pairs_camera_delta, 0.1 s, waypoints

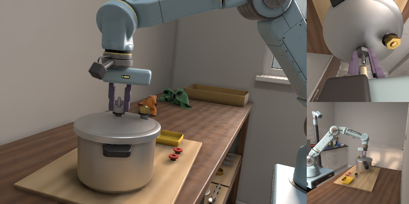R -90 6 632, -9 97 20, 99 10 -4, 22. Camera 335, 8 -97 -21

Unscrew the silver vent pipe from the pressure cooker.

position x=+2 y=+2 z=-6 rotation rx=+3.9 ry=-38.7 rz=-8.2 grip=-22
